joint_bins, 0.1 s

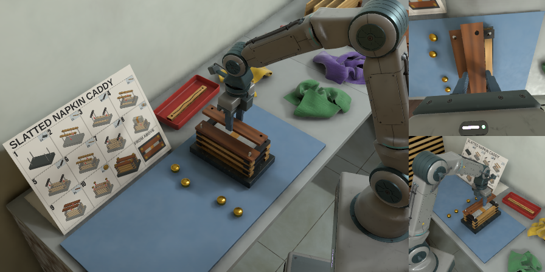R joints 31 20 14 110 -5 51 10, 493 -155 164, 1 0 -100, -43 -90 -1, 39. Torso joints 502. Base. Camera 350 760 1091, 17 -66 -73, -97 -24 0

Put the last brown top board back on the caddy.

128 129 128 128 128 127 127 67 128 128 128 128
